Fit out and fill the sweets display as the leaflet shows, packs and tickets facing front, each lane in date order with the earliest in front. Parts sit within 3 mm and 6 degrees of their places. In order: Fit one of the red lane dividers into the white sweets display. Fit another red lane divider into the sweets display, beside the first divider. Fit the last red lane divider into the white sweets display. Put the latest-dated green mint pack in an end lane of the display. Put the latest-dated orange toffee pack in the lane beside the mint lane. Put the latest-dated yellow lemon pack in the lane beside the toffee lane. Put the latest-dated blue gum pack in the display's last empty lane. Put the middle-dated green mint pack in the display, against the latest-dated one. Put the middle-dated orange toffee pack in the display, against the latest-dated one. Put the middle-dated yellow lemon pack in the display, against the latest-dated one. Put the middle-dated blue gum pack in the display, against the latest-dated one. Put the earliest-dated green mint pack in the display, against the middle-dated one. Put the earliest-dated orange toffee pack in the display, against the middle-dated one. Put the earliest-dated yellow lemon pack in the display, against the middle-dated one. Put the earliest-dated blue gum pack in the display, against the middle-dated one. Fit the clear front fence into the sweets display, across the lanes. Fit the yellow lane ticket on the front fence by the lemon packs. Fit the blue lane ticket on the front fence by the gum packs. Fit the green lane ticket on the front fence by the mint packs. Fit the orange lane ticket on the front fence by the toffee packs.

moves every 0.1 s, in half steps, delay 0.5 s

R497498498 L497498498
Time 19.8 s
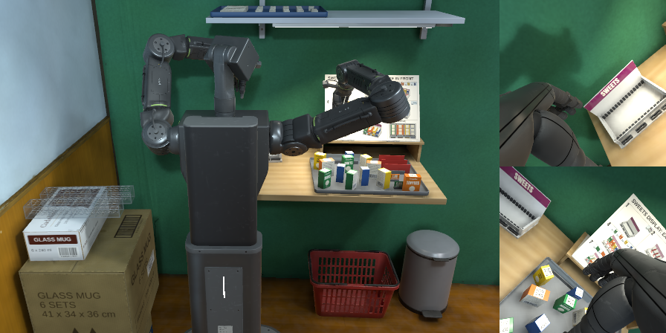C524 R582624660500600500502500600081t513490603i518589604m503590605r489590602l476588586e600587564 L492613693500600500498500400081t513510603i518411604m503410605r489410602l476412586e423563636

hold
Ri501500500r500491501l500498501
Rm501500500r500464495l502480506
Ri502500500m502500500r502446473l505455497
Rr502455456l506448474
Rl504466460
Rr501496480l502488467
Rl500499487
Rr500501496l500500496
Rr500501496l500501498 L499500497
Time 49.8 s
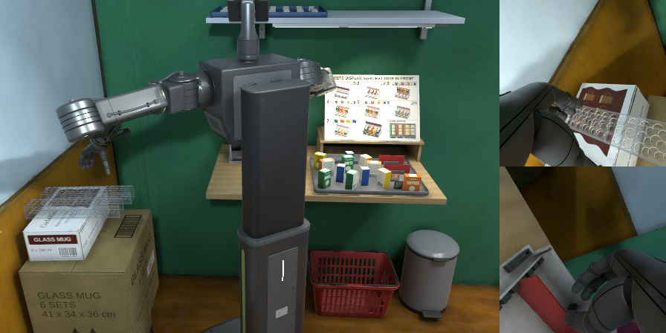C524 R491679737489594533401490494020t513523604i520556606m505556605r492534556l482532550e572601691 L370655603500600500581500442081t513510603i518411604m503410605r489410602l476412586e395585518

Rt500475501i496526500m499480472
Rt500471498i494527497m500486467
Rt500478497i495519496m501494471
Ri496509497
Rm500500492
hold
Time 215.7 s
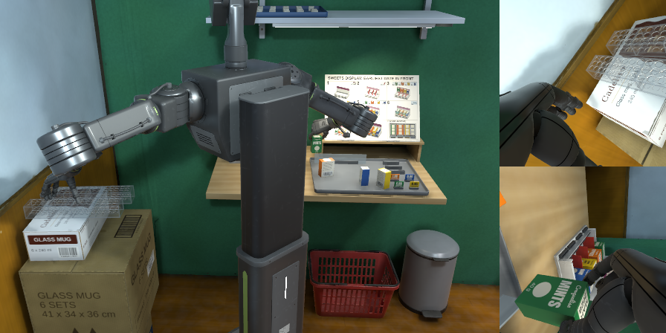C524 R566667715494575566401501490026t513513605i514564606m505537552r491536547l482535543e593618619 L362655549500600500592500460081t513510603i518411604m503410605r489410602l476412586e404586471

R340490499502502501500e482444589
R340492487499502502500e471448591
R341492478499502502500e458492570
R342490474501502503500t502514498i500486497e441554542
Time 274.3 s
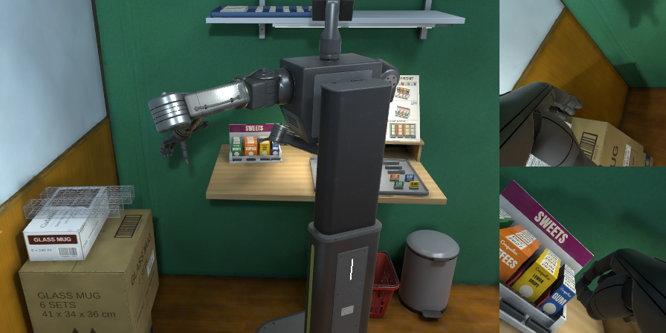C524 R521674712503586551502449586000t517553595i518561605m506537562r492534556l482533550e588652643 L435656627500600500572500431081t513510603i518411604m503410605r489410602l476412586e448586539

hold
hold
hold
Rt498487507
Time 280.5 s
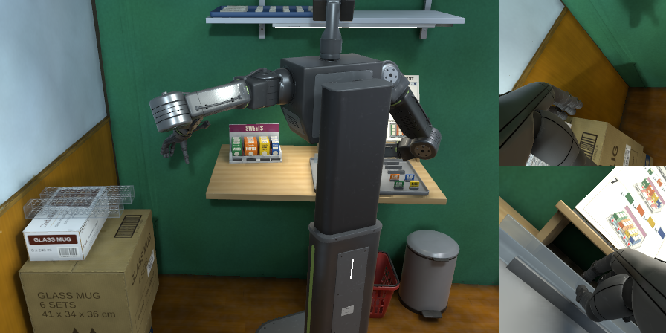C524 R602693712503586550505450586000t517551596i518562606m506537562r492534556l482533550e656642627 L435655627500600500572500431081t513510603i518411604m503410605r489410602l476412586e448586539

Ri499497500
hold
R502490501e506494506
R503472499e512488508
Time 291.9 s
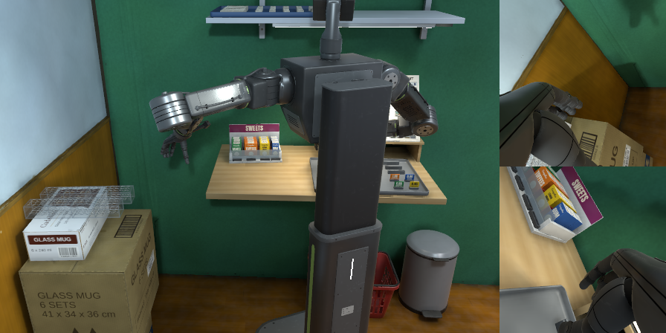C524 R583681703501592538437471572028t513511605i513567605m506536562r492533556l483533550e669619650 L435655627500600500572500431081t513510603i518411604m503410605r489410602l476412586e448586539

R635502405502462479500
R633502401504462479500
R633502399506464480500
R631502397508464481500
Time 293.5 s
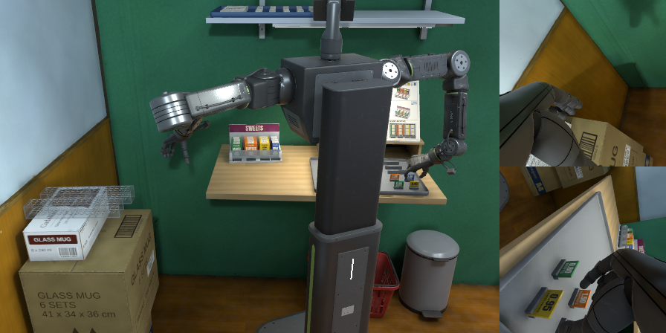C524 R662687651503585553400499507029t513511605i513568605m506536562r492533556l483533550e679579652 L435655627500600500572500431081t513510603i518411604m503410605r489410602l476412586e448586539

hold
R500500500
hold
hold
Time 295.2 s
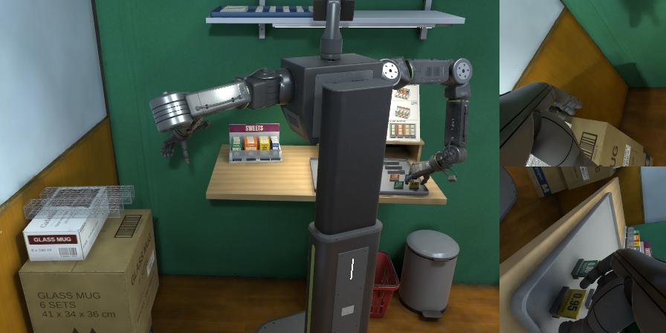C524 R662693651503585553400500506028t513511605i513568605m506536562r492533556l483533550e680584650 L435655627500600500572500431081t513510603i518411604m503410605r489410602l476412586e448586539

Rt500506499i500494499m500500498r500500497l500500498
Rt500507499m500500497
Rl500500498
R501496498i501494499m500500497r500500498l500500498
R501480498r500500498
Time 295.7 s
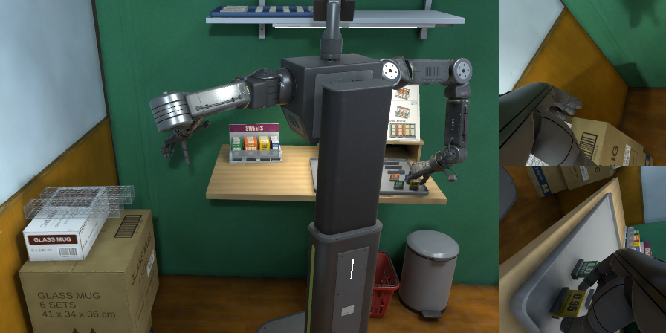C524 R662692651503585553400500506020t513516605i513562605m506536562r492534555l482533550e680584650 L435655627500600500572500431081t513510603i518411604m503410605r489410602l476412586e448586539

R497462501m500500498l500500498
R474450509
R448448520m500501498r500501499l500501499
R411460537
R380476550501498503500
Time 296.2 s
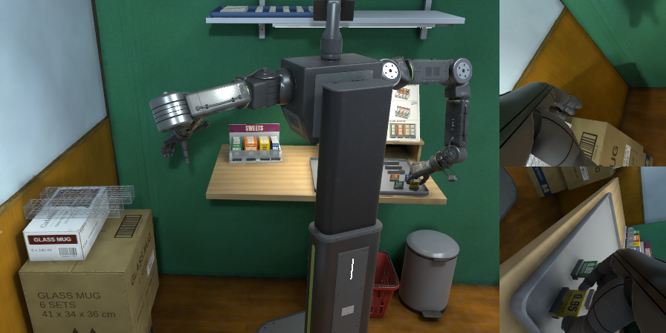C524 R662692651503585553400500506020t513517605i513562605m506536558r492533552l482533547e680583650 L435655627500600500572500431081t513510603i518411604m503410605r489410602l476412586e448586539

R359488560
R351494561501496503500r500501499
R348494562
R345494563499496504500
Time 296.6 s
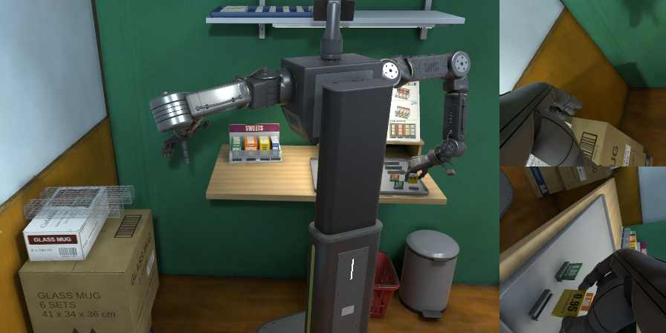C524 R657685653503585553400500506020t513517605i513562605m506537556r492534551l482534546e678575655 L435655627500600500572500431081t513510603i518411604m503410605r489410602l476412586e448586539

R345494563498496503500
R345494563
R345494563499496504500
R345492563499494504500
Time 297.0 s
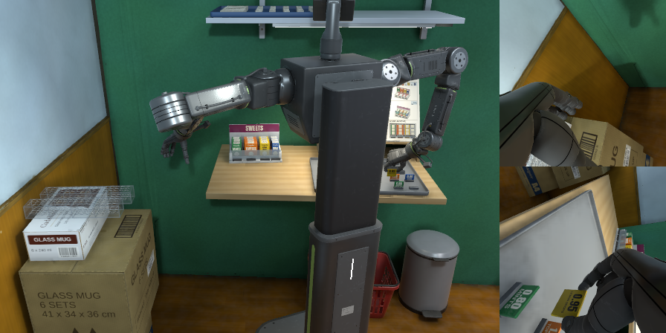C524 R638683661503585553400500505020t513517605i513562605m506537555r492534550l482534545e678574655 L435655627500600500572500431081t513510603i518411604m503410605r489410602l476412586e448586539

R344492561
R342492560499494504500
R342494560499494504500
R342496560e402620560
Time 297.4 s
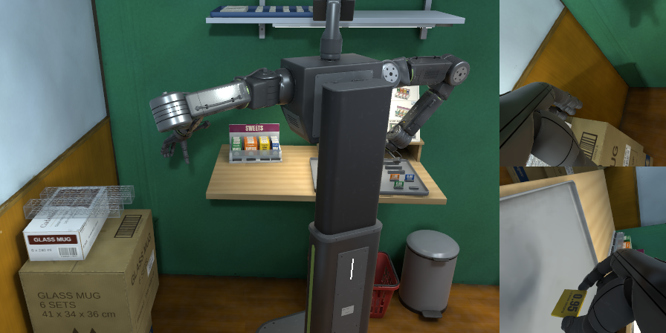C524 R611683673502585553400500504020t513517605i513562605m506537555r492535550l482534545e679589651 L435655627500600500572500431081t513510603i518411604m503410605r489410602l476412586e448586539

R344496561499494502500e387606569
R344496561e376590571
R345496563500494500500
R345496563
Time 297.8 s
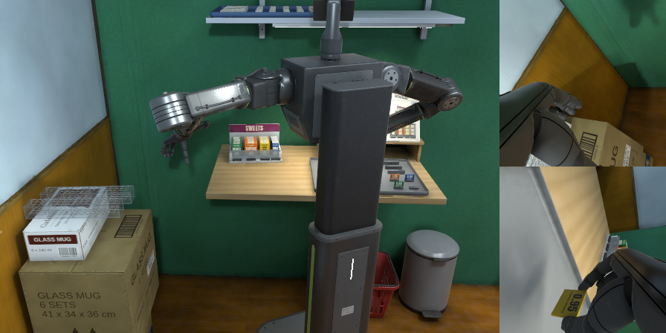C524 R586682684500585553400498502020t513517605i513562605m506537555r492535550l482534545e672612652 L435655627500600500572500431081t513510603i518411604m503410605r489410602l476412586e448586539

R348498562501496503500
R348498562501496503500
R351500564
R358506569
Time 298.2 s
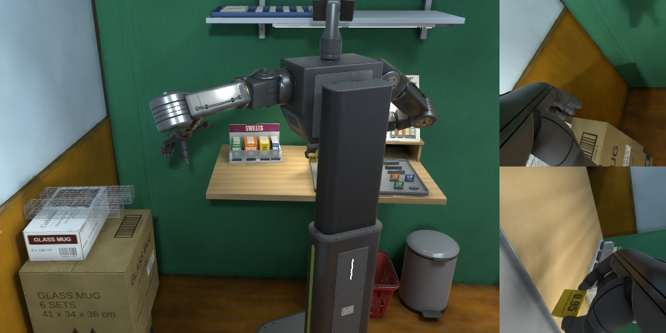C524 R560681695497585553400497500020t513517605i513562605m506537555r492535550l482534545e653628663 L435655627500600500572500431081t513510603i518411604m503410605r489410602l476412586e448586539

R388520570502498501500
R425532570
R463530552
hold
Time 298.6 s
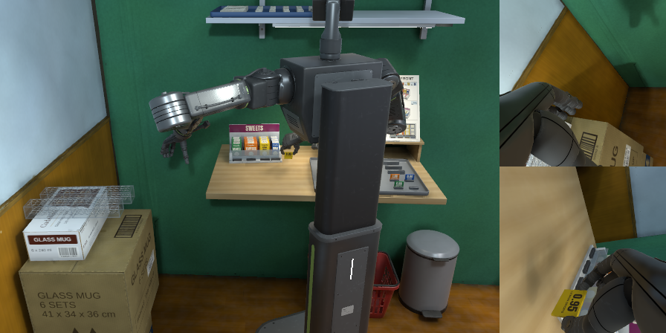C524 R535681706495585552400496497020t513517605i513562605m506537555r492535550l482534545e630635672 L435655627500600500572500431081t513510603i518411604m503410605r489410602l476412586e448586539

hold
hold
hold
hold
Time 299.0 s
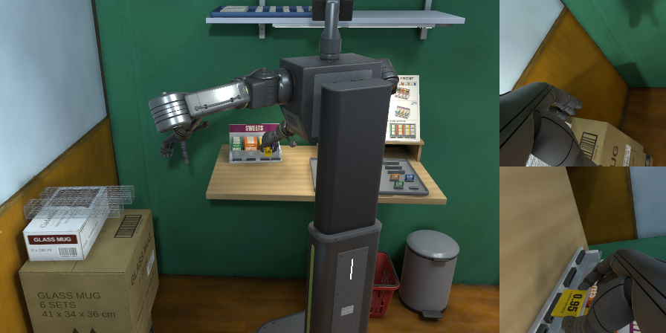C524 R518685717494585553400496496020t513517605i513562605m506537555r492535550l482534545e613635677 L435656627500600500572500431081t513510603i518411604m503410605r489410602l476412586e448586539

hold
hold
R504500498
hold
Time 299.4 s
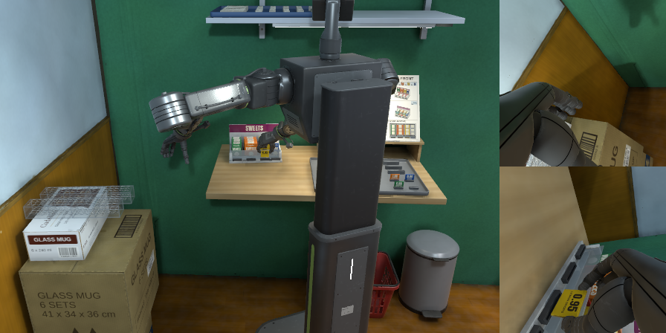C524 R517686720494585553400496496020t513517605i513562605m506537555r492535550l482534545e612634677 L435655627500600500572500431081t513510603i518411604m503410605r489410602l476412586e448586539

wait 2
R504502505499500502500
R505504511499500504500
R505506511
R503506507
R502506501501500503500
hold
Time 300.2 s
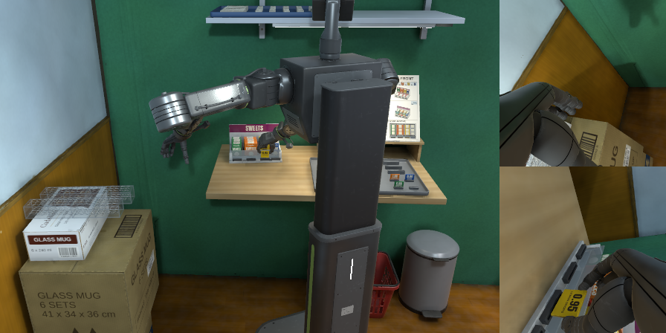C524 R517687720494585553400496496020t513517605i513562605m506537555r492535550l482534545e612635677 L435656627500600500572500431081t513510603i518411604m503410605r489410602l476412586e448586539

R504504498
R506504499
R503506499501500496500
R498504499501500488500
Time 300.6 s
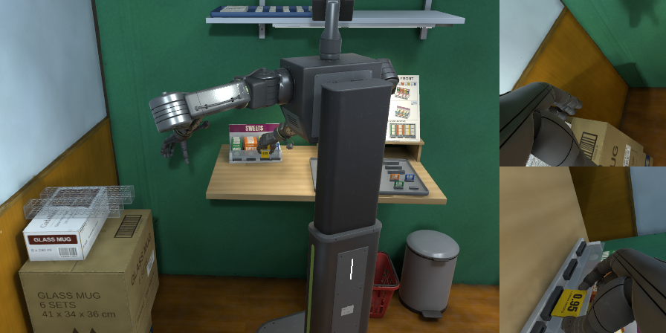C524 R517688721493585553400494496020t513517605i513562605m506537555r492535550l482534545e612635677 L435656627500600500572500431081t513510603i518411604m503410605r489410602l476412586e448586539

R498502499501500488500
hold
R501500498
hold
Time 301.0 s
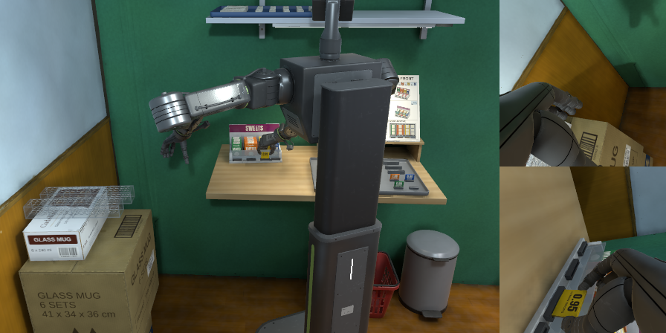C524 R517689721493585553400494496020t513517605i513562605m506537555r492535550l482534545e612635676 L435656627500600500572500431081t513510603i518411604m503410605r489410602l476412586e448586539

hold
hold
Rt502506499
hold
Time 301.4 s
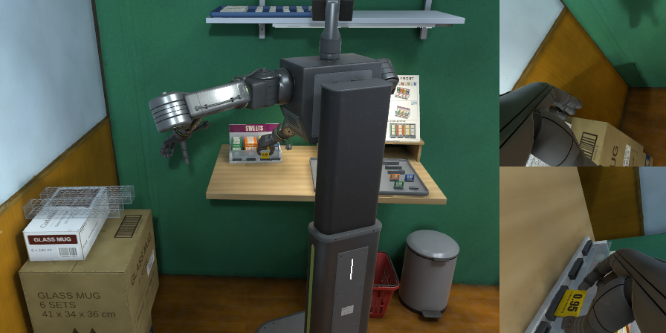C524 R517689721497585553400499496020t513517605i513562605m506537555r492535550l482534545e610634677 L435656627500600500572500431081t513510603i518411604m503410605r489410602l476412586e448586539

R503496499
hold
hold
hold
R501504498495496497500t499506499
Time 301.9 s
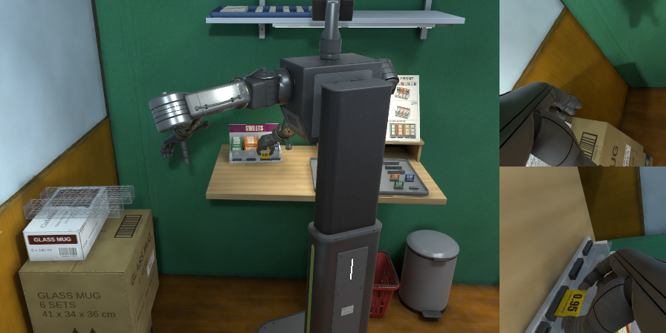C524 R517689721497585553400499496020t514517605i513562605m506537555r492535550l482534545e610634677 L435656627500600500572500431081t513510603i518411604m503410605r489410602l476412586e448586539

R502508501489494495500
hold
hold
hold
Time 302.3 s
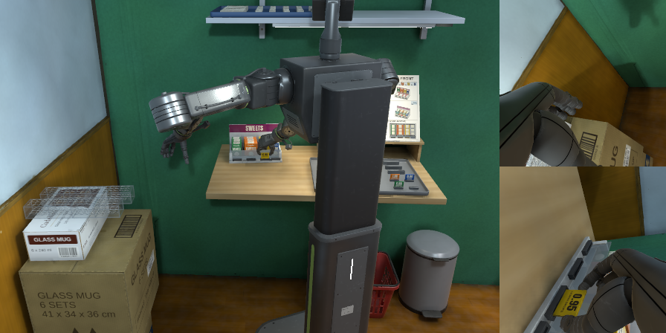C524 R517689721497585553400499496020t514517605i513562605m506537555r492535550l482534545e610634677 L435656627500600500572500431081t513510603i518411604m503410605r489410602l476412586e448586539

hold
hold
Rt500505499i500496499
Rt500502500i500499500
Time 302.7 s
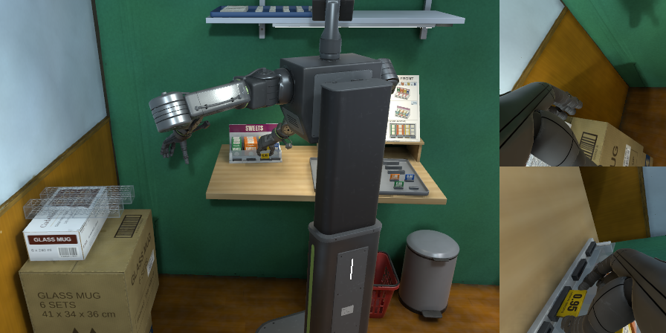C524 R517690721498587549400501494020t513517605i513562605m506537555r492535550l482534545e608632679 L435656627500600500572500431081t513510603i518411604m503410605r489410602l476412586e448586539

Rt500499500i500501500
Rt500498500i500501500
Rt500498500i500502500
Rt500497500i500502500
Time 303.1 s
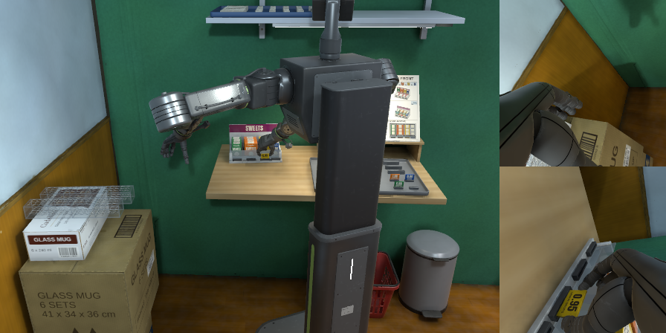C524 R517690721498587549400501493020t513517605i513562605m506537555r492535550l482534545e608632679 L435656627500600500572500431081t513510603i518411604m503410605r489410602l476412586e448586539

Rt500496500i500503500
Rm500499503r500499502l500500501
Rm500500505r500499504
Ri500501500
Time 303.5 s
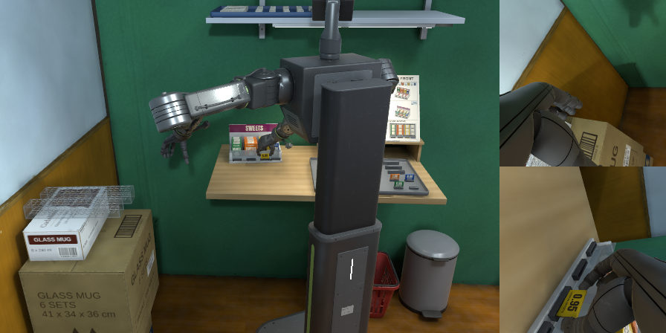C524 R517690721498587549400501493023t513515605i513563605m506537555r492535550l482534545e608632679 L435656627500600500572500431081t513510603i518411604m503410605r489410602l476412586e448586539

Rm500500504r500500504l500500501
Rr500500502l500500501
R501496498r500500502l500500501
R502484497l500500501
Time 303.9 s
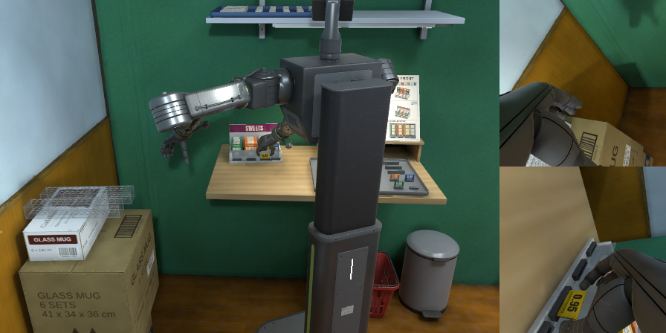C524 R517690721498587549400501493027t513512605i513566605m506536558r492534551l482534546e608632679 L435656627500600500572500431081t513510603i518411604m503410605r489410602l476412586e448586539

R504470493l501499503
R517458475
R537454452
R571466430
R603480417500502500500
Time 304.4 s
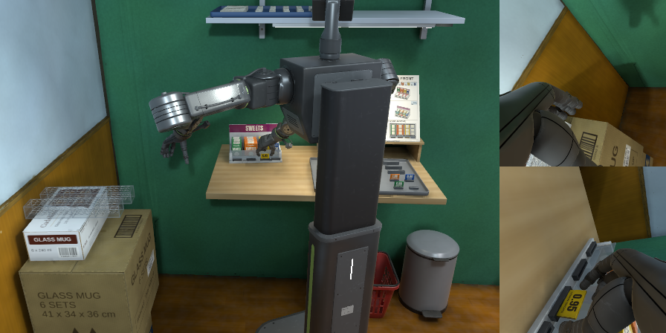C524 R517690721498587549400501493028t513511605i513567605m506536562r492534555l482534547e609632679 L435656627500600500572500431081t513510603i518411604m503410605r489410602l476412586e448586539

R625494410
R634498407500502500500e638494452
R637500406502502501500e636482447
R640500406
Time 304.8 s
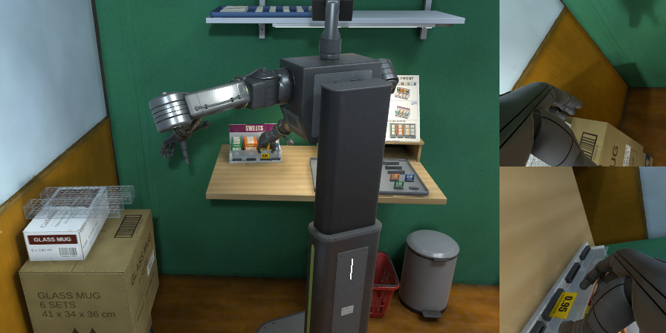C524 R520684717498587549400501493028t513511605i513567605m506536562r492534556l482533550e617632678 L435656627500600500572500431081t513510603i518411604m503410605r489410602l476412586e448586539

R643500408500502500500
R645500412501502498500
R648500419501502498500
R649500424
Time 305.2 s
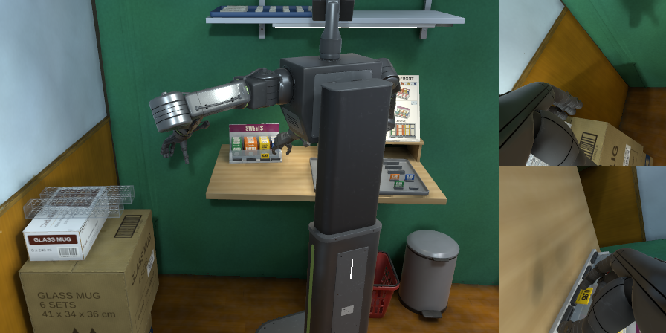C524 R539682702498587549400501495028t513511605i513567605m506536562r492534556l482533550e638632671 L435655627500600500572500431081t513510603i518411604m503410605r489410602l476412586e448586539

R654500432500502500500
R655500440500502500500
R660500448502502501500
R661500456501502498500
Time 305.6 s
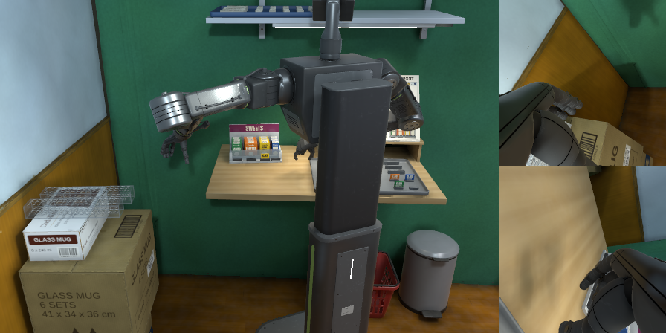C524 R562682688498586550400500496028t513511605i513567605m506536562r492534556l482533550e660624660 L435655627500600500572500431081t513510603i518411604m503410605r489410602l476412586e448586539

R663502462501500498500
R663502469
R664502477500500500500
R665500483
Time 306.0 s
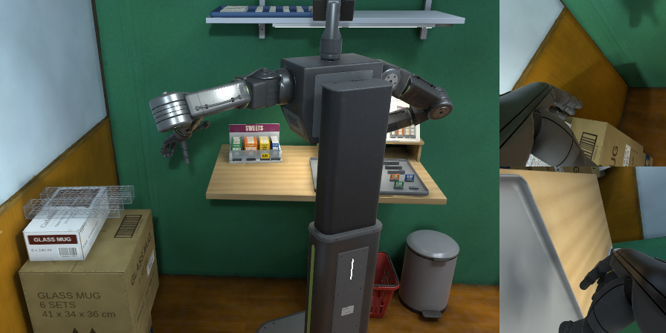C524 R587682677499586551400500498028t513511605i513567605m506536562r492534556l482533550e676604650 L435655627500600500572500431081t513510603i518411604m503410605r489410602l476412586e448586539

R668500487
R669500488
R668500490500500500500
R663502491500502500500
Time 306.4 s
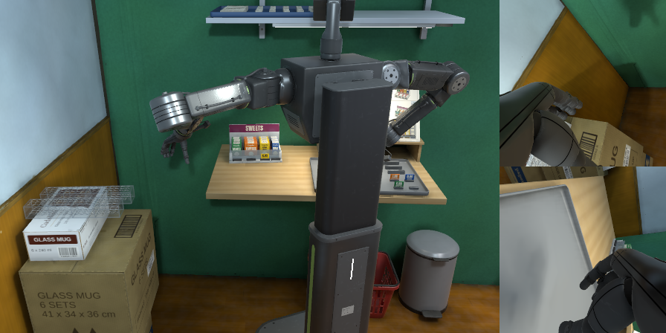C524 R613682672500585553400500499028t513511605i513567605m506536562r492534556l482533550e679581653 L435655627500600500572500431081t513510603i518411604m503410605r489410602l476412586e448586539

R639516494
R605530493
R565530496
R534518496
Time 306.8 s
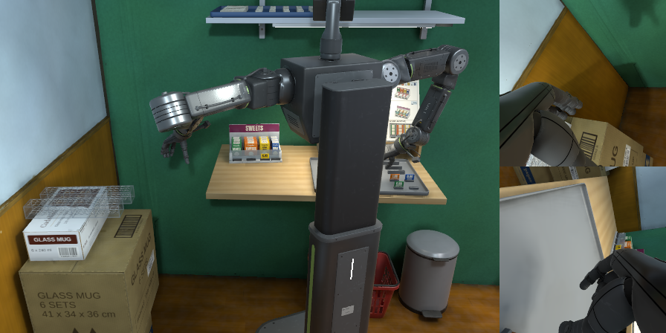C524 R640683670499585553400500499028t513511605i513567605m506536562r492534556l482533550e677571656 L435655627500600500572500431081t513510603i518411604m503410605r489410602l476412586e448586539

hold
hold
hold
hold
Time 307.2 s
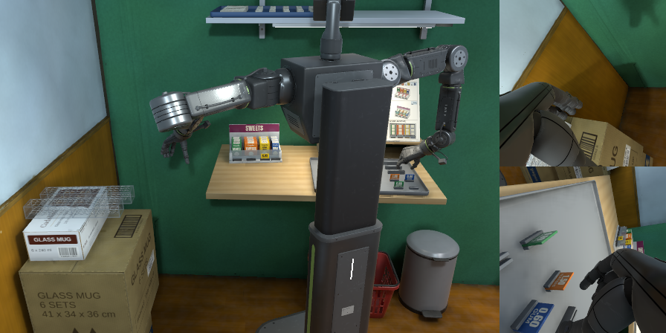C524 R661685668499585552400499500028t513511605i513567605m506536562r492534556l482533550e678575655 L435655627500600500572500431081t513510603i518411604m503410605r489410602l476412586e448586539

hold
hold
R500500500
hold
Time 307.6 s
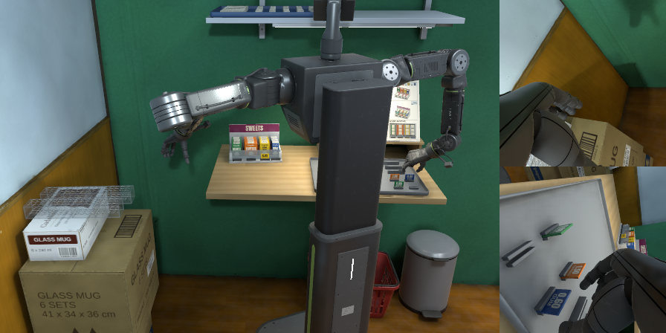C524 R663687668500585553400500500028t513511605i513567605m506536562r492534556l482533550e678576654 L435655627500600500572500431081t513510603i518411604m503410605r489410602l476412586e448586539

hold
R498522499500506500500i500501500
R497538498502512501500
R497536498
R498522499
hold
R500502500499502497500
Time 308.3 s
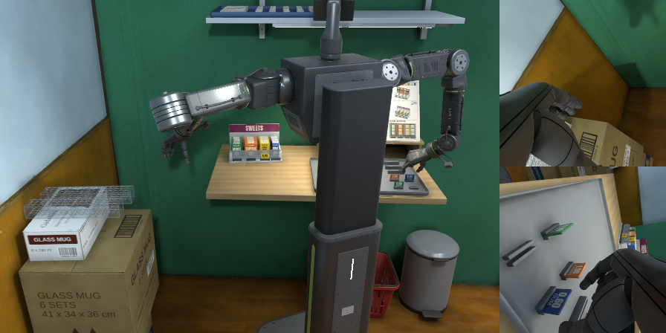C524 R663688668500585552400500501028t513511605i513567605m506536562r492534556l482533550e678576654 L435655627500600500572500431081t513510603i518411604m503410605r489410602l476412586e448586539

hold
hold
R501498498500500500500
Rt500505500i500495500
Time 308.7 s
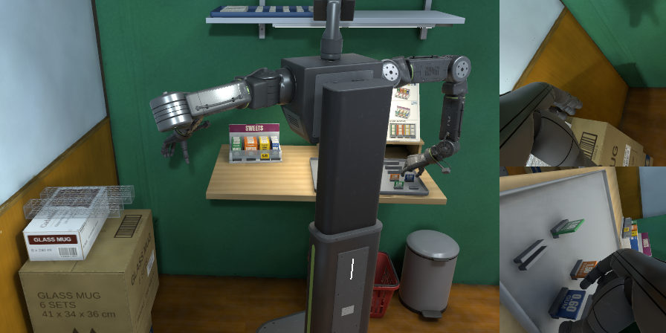C524 R663692668502585553400499506028t513511605i513567605m506536562r492534556l482533550e679581652 L435655627500600500572500431081t513510603i518411604m503410605r489410602l476412586e448586539

hold
R500500500t500505500
Rt500505500i500496500
Rt500503499r500500499
Rt500505499i501495500m500500498r500500497l500500498
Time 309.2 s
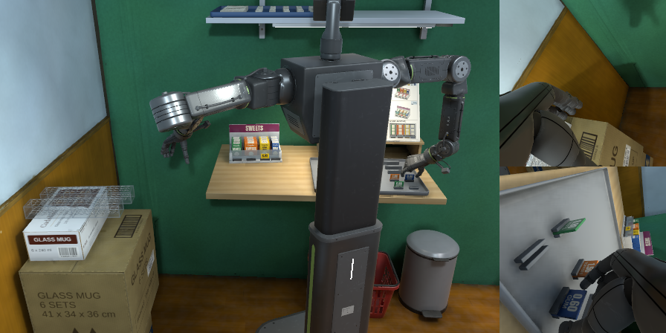C524 R663692668503585553400500506028t513511605i513567605m506536562r492534556l482533550e679581652 L435655627500600500572500431081t513510603i518411604m503410605r489410602l476412586e448586539

Rt500505499m500500497
Rt500506499i501494499l500500498
Ri500494499m500500497r500500498l500500498
Rm500500497r500500498
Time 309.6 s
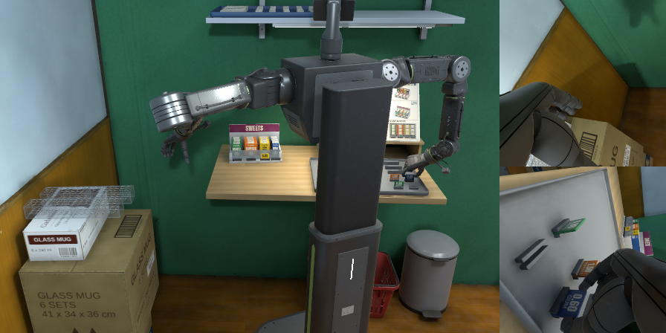C524 R663692668503585553400500506021t513516605i513563605m506536562r492534556l482533550e679581652 L435655627500600500572500431081t513510603i518411604m503410605r489410602l476412586e448586539

Rr500500498l500500498
Rr500501498
hold
hold
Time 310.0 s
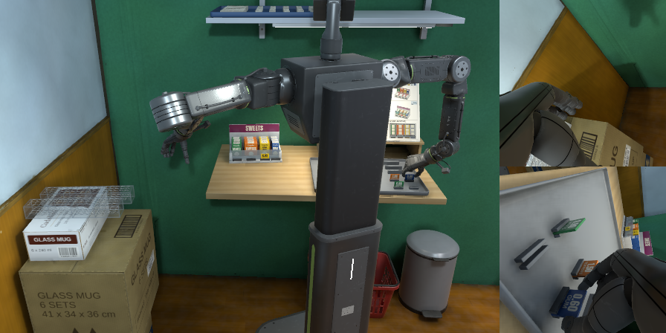C524 R663692668503585553400500506020t513517604i513562605m506536559r492534553l482533548e679581652 L435655627500600500572500431081t513510603i518411604m503410605r489410602l476412586e448586539

R499490497
R501472498
R491452503
R472436510502498501500
R438442524503498502500
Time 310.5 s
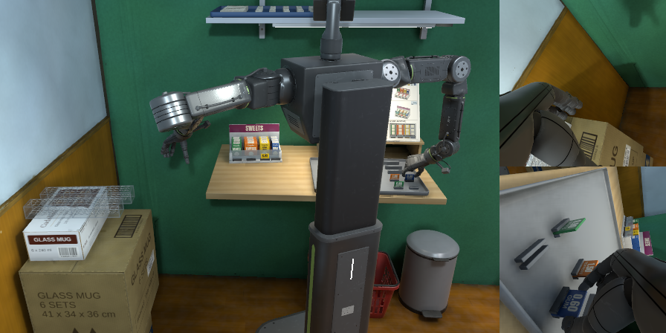C524 R663692668503585553400500506020t513517604i512562605m506536556r492535550l482533546e679581652 L435655627500600500572500431081t513510603i518411604m503410605r489410602l476412586e448586539

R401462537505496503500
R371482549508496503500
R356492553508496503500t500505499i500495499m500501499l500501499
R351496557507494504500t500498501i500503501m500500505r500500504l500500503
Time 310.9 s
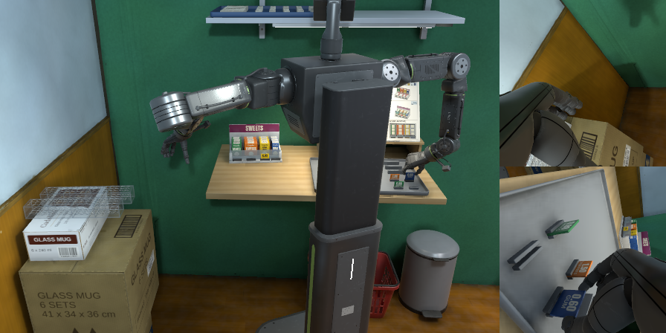C524 R663688668503585553400500506020t513517604i512562605m506536556r492535550l482533546e678575654 L435655627500600500572500431081t513510603i518411604m503410605r489410602l476412586e448586539

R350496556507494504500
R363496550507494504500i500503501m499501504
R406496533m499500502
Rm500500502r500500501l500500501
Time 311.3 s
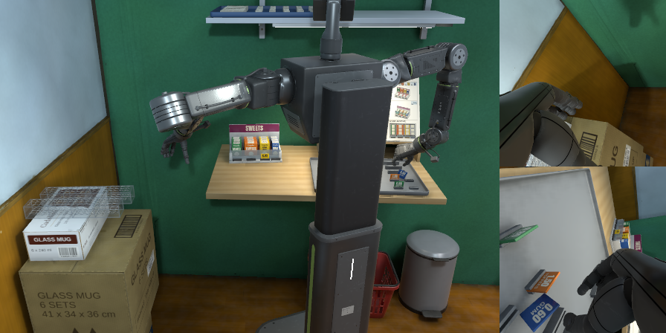C524 R647682675502583556400499505013t513522604i513557605m506537556r492535550l482533546e677571655 L435655627500600500572500431081t513510603i518411604m503410605r489410602l476412586e448586539

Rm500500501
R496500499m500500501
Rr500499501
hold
